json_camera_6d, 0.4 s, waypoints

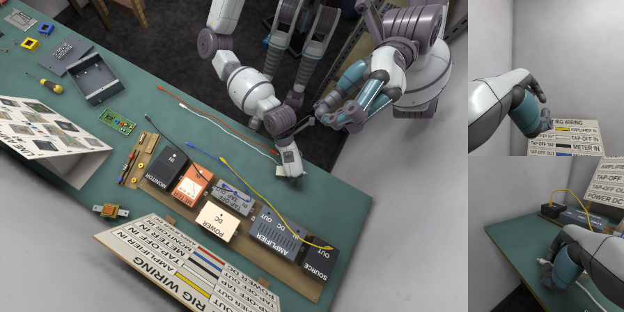R 256 68 884, 42 37 83, -6 92 -38, 0, tips 24 43 132, 27 70 135, 9 54 87. L 146 -57 383, -72 61 32, 2 -45 89, 5, tips 24 -40 133, 27 -77 135, 8 -54 93. Base. Camera 1650, 3 -33 -94
{"right": {"position": [0.256, 0.068, 0.884], "rotation": [0.907, -0.110, -0.408, -0.061, 0.922, -0.383], "gripper": 0.000, "thumb": [0.024, 0.043, 0.132], "index": [0.027, 0.070, 0.135], "middle": [0.009, 0.054, 0.087]}, "left": {"position": [0.146, -0.057, 0.383], "rotation": [-0.690, -0.651, -0.316, 0.016, -0.450, 0.893], "gripper": 0.005, "thumb": [0.024, -0.040, 0.133], "index": [0.027, -0.077, 0.135], "middle": [0.008, -0.054, 0.093]}, "base": [0.000, 0.000, 0.000]}

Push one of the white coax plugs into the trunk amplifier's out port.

{"right": {"position": [0.256, 0.066, 0.880], "rotation": [0.907, -0.110, -0.407, -0.060, 0.922, -0.383], "gripper": 0.000, "thumb": [0.025, 0.053, 0.128], "index": [0.029, 0.060, 0.130], "middle": [0.009, 0.054, 0.080]}, "left": {"position": [0.146, -0.056, 0.383], "rotation": [-0.690, -0.651, -0.317, 0.015, -0.450, 0.893], "gripper": 0.005, "thumb": [0.024, -0.039, 0.134], "index": [0.026, -0.077, 0.135], "middle": [0.009, -0.054, 0.093]}, "base": [0.000, 0.000, 0.000]}
